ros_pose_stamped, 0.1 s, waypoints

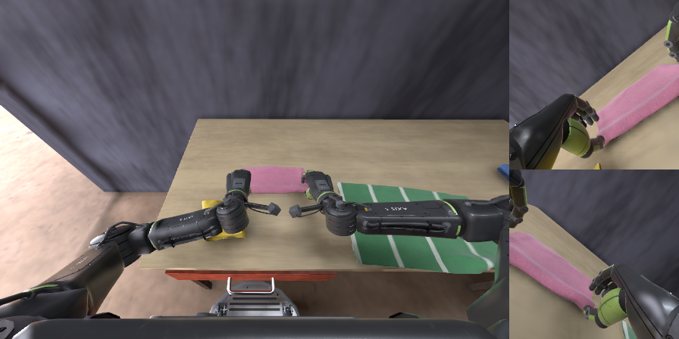R 460 -187 850, 45 0 -89, 89 3 45, 28, tips 15 25 124, 21 68 125, 4 68 125, -13 68 122, -27 70 109. L 462 32 854, 44 0 -90, -90 3 -44, 28, tips 15 -26 124, 21 -68 125, 4 -68 125, -13 -68 122, -28 -70 109. Base. Head 0 49. Camera 100 -1 1358, 66 0 -75, 0 -100 0
right_pose: {position: {x: 0.4603, y: -0.1872, z: 0.8497}, orientation: {x: 0.677, y: 0.699, z: 0.160, w: 0.166}}
right_gripper: {position: 0.0279}
right_thumb: {thumb_x: 0.0152, thumb_y: 0.0253, thumb_z: 0.1241}
right_index: {index_x: 0.0213, index_y: 0.0682, index_z: 0.1250}
right_middle: {middle_x: 0.0042, middle_y: 0.0683, middle_z: 0.1251}
right_ring: {ring_x: -0.0126, ring_y: 0.0683, ring_z: 0.1216}
right_little: {little_x: -0.0275, little_y: 0.0701, little_z: 0.1091}
left_pose: {position: {x: 0.4621, y: 0.0317, z: 0.8543}, orientation: {x: -0.677, y: 0.700, z: -0.157, w: 0.162}}
left_gripper: {position: 0.0275}
left_thumb: {thumb_x: 0.0150, thumb_y: -0.0257, thumb_z: 0.1243}
left_index: {index_x: 0.0211, index_y: -0.0681, index_z: 0.1252}
left_middle: {middle_x: 0.0038, middle_y: -0.0682, middle_z: 0.1255}
left_ring: {ring_x: -0.0126, ring_y: -0.0682, ring_z: 0.1216}
left_little: {little_x: -0.0279, little_y: -0.0701, little_z: 0.1093}
base: {forward: 0.0000, left: 0.0000, turn_left: 0.000}
head: {pan: 0.000, tilt: 0.850}

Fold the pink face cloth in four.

right_pose: {position: {x: 0.4503, y: -0.1972, z: 0.8697}, orientation: {x: 0.652, y: 0.734, z: 0.128, w: 0.143}}
right_gripper: {position: 0.0277}
right_thumb: {thumb_x: 0.0151, thumb_y: 0.0254, thumb_z: 0.1241}
right_index: {index_x: 0.0213, index_y: 0.0680, index_z: 0.1249}
right_middle: {middle_x: 0.0041, middle_y: 0.0680, middle_z: 0.1247}
right_ring: {ring_x: -0.0129, ring_y: 0.0683, ring_z: 0.1213}
right_little: {little_x: -0.0274, little_y: 0.0701, little_z: 0.1090}
left_pose: {position: {x: 0.4571, y: 0.0417, z: 0.8743}, orientation: {x: -0.655, y: 0.732, z: -0.123, w: 0.141}}
left_gripper: {position: 0.0271}
left_thumb: {thumb_x: 0.0150, thumb_y: -0.0259, thumb_z: 0.1243}
left_index: {index_x: 0.0206, index_y: -0.0686, index_z: 0.1254}
left_middle: {middle_x: 0.0036, middle_y: -0.0688, middle_z: 0.1250}
left_ring: {ring_x: -0.0129, ring_y: -0.0683, ring_z: 0.1220}
left_little: {little_x: -0.0278, little_y: -0.0699, little_z: 0.1093}
base: {forward: 0.0009, left: 0.0000, turn_left: 0.000}
head: {pan: 0.000, tilt: 0.845}
